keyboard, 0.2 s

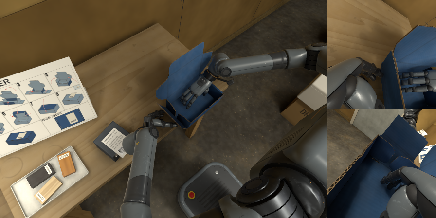R 206 878 526, -4 100 -1, -81 -3 -58, 96, tips 17 -13 121, 29 106 123, 6 107 124, -18 107 121. L 61 812 383, 89 34 31, 46 -53 -72, 96, tips 17 13 122, 28 -100 125, 6 -107 125, -18 -107 121. Base. Camera 1694, 5 88 47, 100 -5 0

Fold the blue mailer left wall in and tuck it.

R> x8 L> d4 r3 w17 k4 q6 l4 x3 thumb 0 -5 1 ring 0 2 0
